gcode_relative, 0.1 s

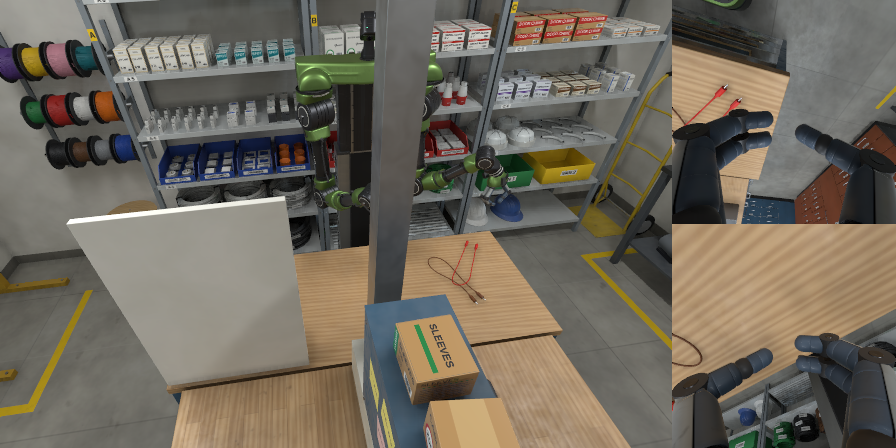R 414 4 104, -6 -1 -100, -47 -88 3, 21, tips 0 -20 130, 12 19 131, -12 19 131. L 304 522 151, 22 4 -97, -17 98 0, 22, tips 0 20 130, 12 -19 131, -12 -19 130. Base. Camera 1509 -314 1113, -78 9 -63, 14 99 -3

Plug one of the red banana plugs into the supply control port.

T1 G91 G1 X-0.1 Y0.4 Z0.3 A0.0 B0.0 C0.0 S21.3
